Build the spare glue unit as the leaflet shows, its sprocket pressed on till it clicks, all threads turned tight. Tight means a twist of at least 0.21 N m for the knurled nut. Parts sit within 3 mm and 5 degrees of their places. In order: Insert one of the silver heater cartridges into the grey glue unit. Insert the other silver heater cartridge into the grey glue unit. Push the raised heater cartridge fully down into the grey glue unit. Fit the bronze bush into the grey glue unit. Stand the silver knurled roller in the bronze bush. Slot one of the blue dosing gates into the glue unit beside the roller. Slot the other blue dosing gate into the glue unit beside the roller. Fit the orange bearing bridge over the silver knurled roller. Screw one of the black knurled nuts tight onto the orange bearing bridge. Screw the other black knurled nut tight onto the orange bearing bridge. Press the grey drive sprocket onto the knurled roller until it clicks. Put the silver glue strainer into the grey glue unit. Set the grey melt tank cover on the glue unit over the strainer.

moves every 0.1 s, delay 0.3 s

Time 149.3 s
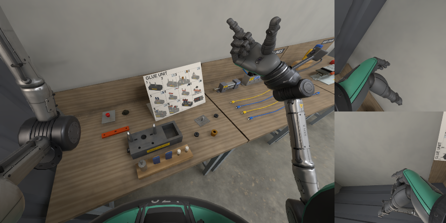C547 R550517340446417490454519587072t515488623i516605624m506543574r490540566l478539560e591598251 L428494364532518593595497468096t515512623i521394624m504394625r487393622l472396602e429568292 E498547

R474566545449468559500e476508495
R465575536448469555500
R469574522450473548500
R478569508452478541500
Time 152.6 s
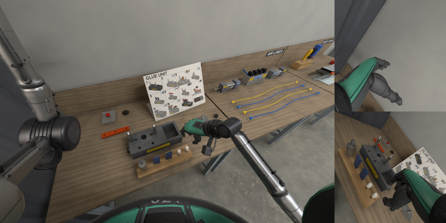C547 R526627324498600506420494560025t515518624i515573625m506543574r490540566l478539560e591599239 L428494364532518593595497468096t515512623i521394624m504394625r487393622l472396602e429568292 E498547

Rt499502500i499503500m500501500r500500501l500500501
hold
Rt499493502m500500501l500500501
hold
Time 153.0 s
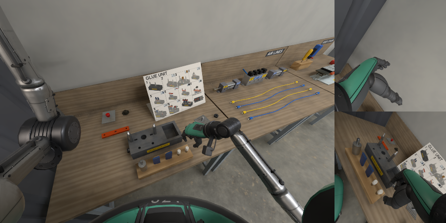C547 R527629321500600500420500560017t515524624i516567625m506543574r490541565l479539559e591599239 L428494364532518593595497468096t515512623i521394624m504394625r487393622l472396602e429568292 E498547

hold
R499508500
R498517500
R497522500500501500500
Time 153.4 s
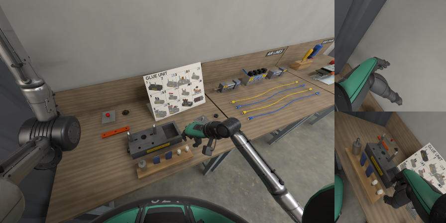C547 R527629321500600500420500560019t515523624i515571625m506544574r490541566l479539560e591599239 L428494364532518593595497468096t515512623i521394624m504394625r487393622l472396602e429568292 E498547

R497524501
R498522501
R499518500
R500514500
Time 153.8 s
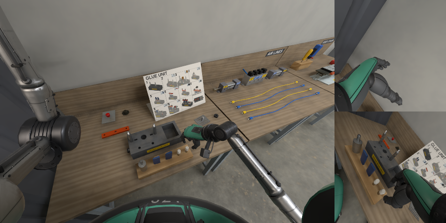C547 R526635321500600500420500560020t515523625i515571625m506543574r490541566l478539560e590600238 L428494364532518593595497468096t515512623i521394624m504394625r487393622l472396602e429568292 E498547

R500512500
R500507500
hold
hold
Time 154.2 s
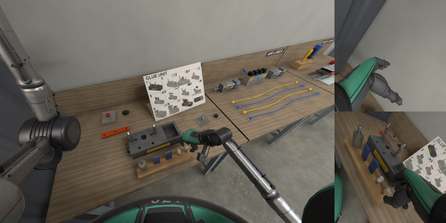C547 R526644322500600500420500561020t515523625i515571625m506543574r490541566l478539560e589600237 L428494364532518593595497468096t515512623i521394624m504394625r487393622l472396602e429568292 E498547

Rt500505500i500498501
Rt500507500i500496501
Ri500495500
Rt500506500i500493500
Rt500505500i500493500
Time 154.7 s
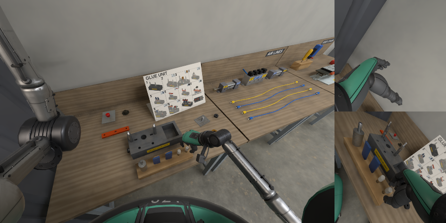C547 R526645322500600500420500561019t515523625i515571625m506543574r490541566l478539560e589600237 L428494364532518593595497468096t515512623i521394624m504394625r487393622l472396602e429568292 E498547

Rt500505500i500494500
Rt500505500i501493500
Rt501503499i501495499
Rt501508497i502490497m500500498r500500498l501500498
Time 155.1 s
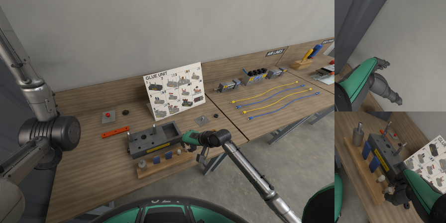C547 R526645322500600500420500561008t515531625i515564626m506543574r490541566l478539560e589600237 L428494364532518593595497468096t515512623i521394624m504394625r487393622l472396602e429568292 E498547

Rt501514495i502486495m500500497r500500497l501500497
Rt501516495i502485495
Rt501516495i502485495m500500497r500500497l501500497
Rm500500497r500500497
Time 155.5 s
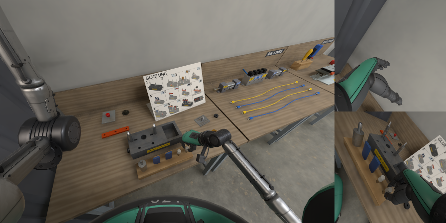C547 R526645322500600500420500561005t515532625i516561626m506543574r490541566l479539560e589600237 L428494364532518593595497468096t515512623i521394624m504394625r487393622l472396602e429568292 E498547

Rt501511497i501490497m500500497l501500497
Rt501508498i501493498m500500497r500500497
R500499500m500500497l500500498
R500492500m500500497r500501498l500501499
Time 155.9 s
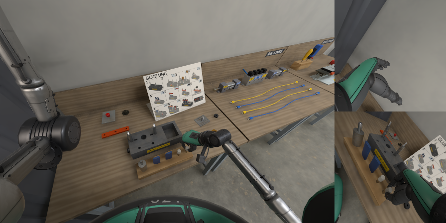C547 R526645322500600500420500561004t515533624i516560626m506544570r490540562l479539556e589600237 L428494364532518593595497468096t515512623i521394624m504394625r487393622l472396602e429568292 E498547

R500485500l500501499
R500482500e499501502
R500481500
R498476500r499501499l500501500
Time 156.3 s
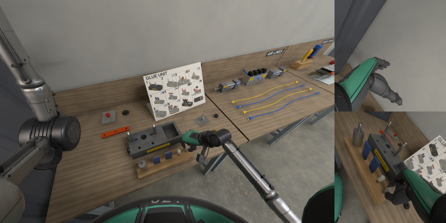C547 R526644322500600500420500561005t515533625i516561626m506544567r490540559l479539554e589600237 L428494364532518593595497468096t515512623i521394624m504394625r487393622l472396602e429568292 E498547

R495470501500502500500
R484467503500508500500
R472466505500514500500
R465468506500517500500
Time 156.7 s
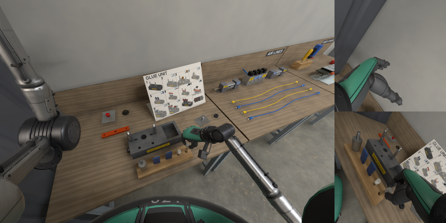C548 R526635322500600500420499561005t515533625i516561626m506544566r490541559l479540553e589600238 L428494364532518593595497468096t515512623i521394624m504394625r487393622l472396602e429568292 E498547

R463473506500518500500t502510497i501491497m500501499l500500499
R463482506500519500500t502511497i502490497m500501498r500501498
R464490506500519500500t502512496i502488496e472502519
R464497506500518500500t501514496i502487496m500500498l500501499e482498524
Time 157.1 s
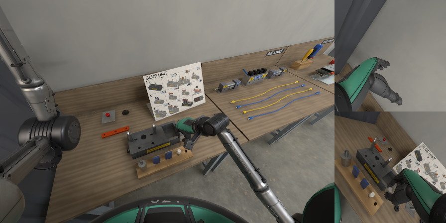C548 R515621323500600500433499574005t515533625i516561626m506544566r490542558l478541553e580603244 L428494364532518593595497468096t515512623i521394624m504394625r487393622l472396602e429568292 E498547

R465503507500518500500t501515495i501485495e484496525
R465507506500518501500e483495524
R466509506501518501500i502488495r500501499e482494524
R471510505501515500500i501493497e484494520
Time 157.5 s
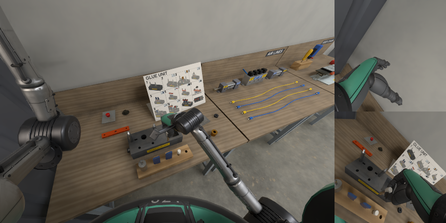C547 R500616326500600500456500590005t516533624i516561626m506545564r490542557l478541552e567605252 L428494364532518593595497468096t515512623i521394624m504394625r487393622l472396602e429568292 E498547

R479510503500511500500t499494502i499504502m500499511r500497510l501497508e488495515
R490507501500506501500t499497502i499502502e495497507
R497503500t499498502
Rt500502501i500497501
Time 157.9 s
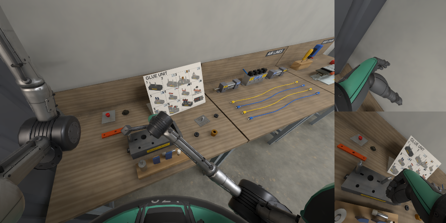C548 R485620328499600501480499598000t516541622i517552623m506545563r490543556l478542551e559602262 L428494364532518593595497468096t515512623i521394624m504394625r487393622l472396602e429568292 E498547

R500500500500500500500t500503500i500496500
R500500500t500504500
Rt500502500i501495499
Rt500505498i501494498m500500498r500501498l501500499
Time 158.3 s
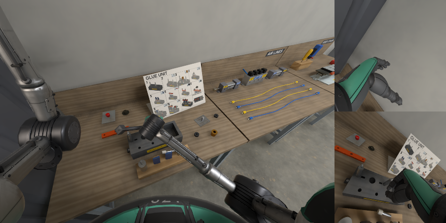C547 R482622328499600501485499599000t515539624i516554626m506544574r490540566l478539559e557601264 L428494364532518593595497468096t515512623i521394624m504394625r487393622l472396602e429568292 E498547

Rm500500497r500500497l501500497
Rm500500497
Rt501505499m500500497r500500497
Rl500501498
